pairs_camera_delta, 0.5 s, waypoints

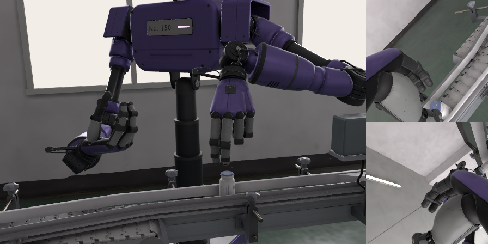R -228 -64 1275, 31 -92 -25, 72 40 -56, 76, tips 26 31 218, 41 133 219, 11 133 219, -17 70 115, -37 69 104. L 126 100 1207, 1 97 23, 16 -22 96, 67, tips 27 -35 218, 41 -128 219, 11 -129 219, -17 -70 116, -37 -68 105. Camera 1391, -3 -98 -22

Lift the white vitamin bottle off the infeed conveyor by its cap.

R: position x=+0 y=+0 z=+0 rotation rx=+0.0 ry=+0.0 rz=+0.0 grip=+1 thumb thumb_x=+0 thumb_y=+0 thumb_z=+0 index index_x=+0 index_y=+0 index_z=+0 middle middle_x=+0 middle_y=+0 middle_z=+0 ring ring_x=+0 ring_y=+0 ring_z=+0 little little_x=+0 little_y=+0 little_z=+0 | L: position x=+0 y=+11 z=+3 rotation rx=-0.3 ry=+1.4 rz=-1.2 thumb thumb_x=+0 thumb_y=+0 thumb_z=+0 index index_x=+0 index_y=+0 index_z=+0 middle middle_x=+0 middle_y=+0 middle_z=+0 ring ring_x=+0 ring_y=+0 ring_z=+0 little little_x=+0 little_y=+0 little_z=+0
